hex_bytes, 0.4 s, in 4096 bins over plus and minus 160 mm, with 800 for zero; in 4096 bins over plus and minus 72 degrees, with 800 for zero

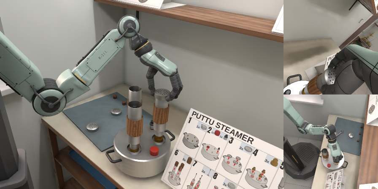R 90 431 784, 1 100 -3, 96 -2 -27, 48, tips 21 23 148, 27 89 150, 5 91 150, -16 83 145. Base. Camera 752, 2 49 87, 100 -3 0

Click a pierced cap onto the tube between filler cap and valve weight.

804801794800800800B7C800800800800800800800800800800800800800800800
